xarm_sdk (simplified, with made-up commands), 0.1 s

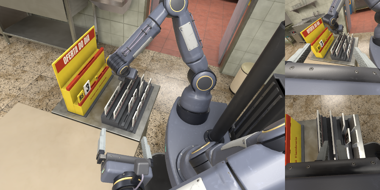R 402 -251 173, -12 -58 -81, -98 21 0, 20. L 336 211 367, 25 -95 -19, -92 -16 -37, 110. Base. Camera 287 468 829, 3 -68 -73, -99 -13 8
right.set_servo_cartesian([401.6, -250.6, 172.5, -179.7, -36.3, -102.0])
right.set_gripper_position(155)
left.set_servo_cartesian([335.8, 210.6, 366.9, -117.5, -65.6, -140.2])
left.set_gripper_position(850)
base.move(0.0, 0.0, 0.0)

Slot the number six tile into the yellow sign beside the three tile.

right.set_servo_cartesian([360.8, -267.9, 159.1, -179.9, -36.3, -102.3])
left.set_servo_cartesian([335.7, 210.5, 367.0, -117.5, -65.6, -140.1])
